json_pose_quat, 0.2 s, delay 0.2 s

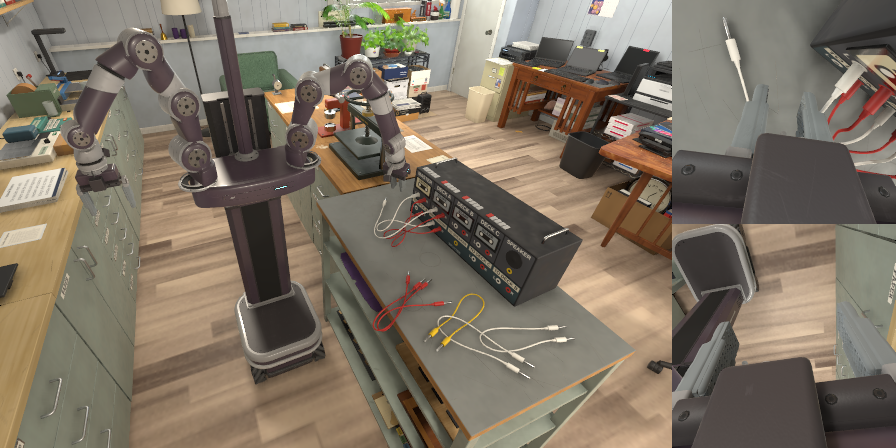R 149 -435 299, 0 0 -100, 0 -100 0, 94. L 171 545 144, -15 28 -95, 88 47 0, 30. Base. Camera 1182 -151 889, -73 30 -62, 39 92 0
{"right": {"position": [0.149, -0.435, 0.299], "rotation": [0.000, -1.000, 0.000, 0.000], "gripper": 0.094}, "left": {"position": [0.171, 0.545, 0.144], "rotation": [0.137, -0.506, -0.847, -0.084], "gripper": 0.030}, "base": [0.000, 0.000, 0.000]}

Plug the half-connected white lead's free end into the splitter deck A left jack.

{"right": {"position": [0.149, -0.435, 0.300]}, "left": {"position": [0.112, 0.525, 0.091], "rotation": [0.153, -0.356, -0.920, -0.059]}}
